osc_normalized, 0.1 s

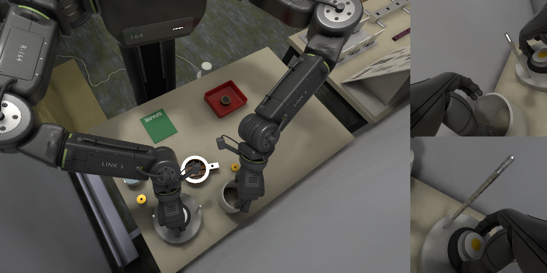R 578 -110 48, 0 0 -100, 99 -16 0, 50, tips 12 9 104, 20 70 105, 5 74 106, -8 34 54, -18 33 47. L 588 61 116, 0 -1 -100, -94 35 0, 52, tips 12 -7 104, 20 -71 106, 6 -72 105, -8 -34 55, -17 -33 50. Base. Camera 640 -125 722, -35 24 -90, 38 92 10

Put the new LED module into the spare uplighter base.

[0.000, 0.001, 0.039, 0.000, 0.000, 0.000, 0.00, 0.006, 0.037, 0.000, 0.001, -0.012, 0.000, 0.000, -0.023, -0.005, -0.006, -0.002, -0.008, 0.001, 0.006, -0.003, 0.000, 0.000, 0.000, 0.000, 0.000, 0.000, -0.29, 0.000, 0.000, 0.000, 0.000, 0.000, 0.000, 0.000, 0.000, 0.000, 0.000, 0.000, 0.000, 0.000, 0.000, 0.000, 0.000, 0.000, 0.000]
